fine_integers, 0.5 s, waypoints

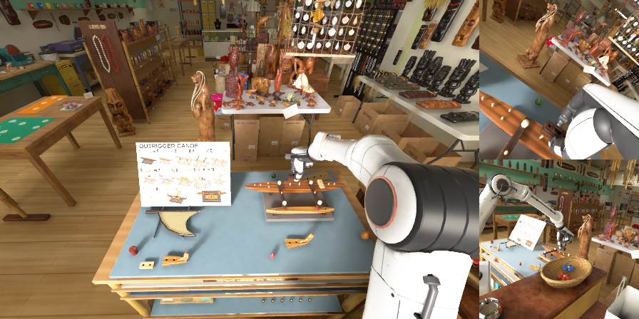R 722 203 146, 0 0 -100, 92 40 0, 6, tips 21 48 176, 22 88 178, 10 63 89, -15 60 80, -31 59 72. Base. Camera 21 190 758, 72 30 -62, 38 -92 0
72154,20349,14628,17168,26296,50,613,2140,4786,17611,2184,8760,17769,953,6298,8941,-1450,6009,7984,-3124,5938,7239,0,0,0

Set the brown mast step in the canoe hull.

72167,19531,13444,17149,26276,-94,0,2255,6159,17221,2390,7352,17359,941,6251,9011,-1432,5972,7996,-3046,5897,7270,2,-7,-3
